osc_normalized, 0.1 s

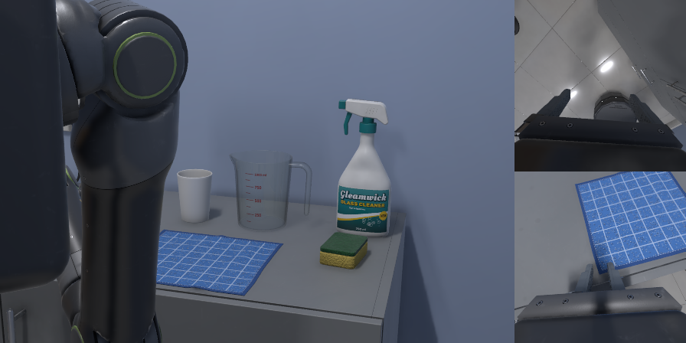R 485 -327 17, 33 -49 -81, -84 -55 0, 26. L 641 235 55, 0 0 -100, 0 -100 0, 110. Camera -566 -14 461, 84 -48 -25, -49 -87 1

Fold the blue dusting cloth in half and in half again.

[-0.008, -0.005, 0.002, 0.000, 0.013, -0.002, 0.76, 0.000, 0.000, 0.000, 0.000, 0.000, 0.000, -1.00]
